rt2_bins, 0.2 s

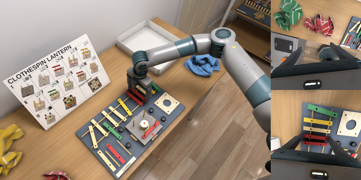R 612 -430 36, 0 0 -100, -92 39 0, 114. L 677 244 304, 0 0 -100, 0 -100 0, 128. Base. Camera 444 99 898, 18 -52 -83, -93 -37 3

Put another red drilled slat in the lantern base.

0 128 129 131 128 128 128 48 128 128 128 128 128 128 0 128 128 128
